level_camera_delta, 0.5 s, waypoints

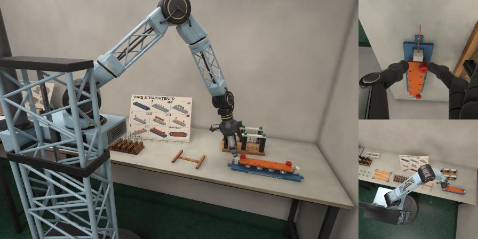R 304 553 1006, 30 95 -8, 27 0 96, 39, tips 0 -32 176, 30 123 159, 0 30 178, -30 124 157. Base. Camera 653, 1 36 93, 100 -2 0

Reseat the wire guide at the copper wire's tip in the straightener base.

R680496444503502508501t500500500i500502498m500500500r500500500 B500500500
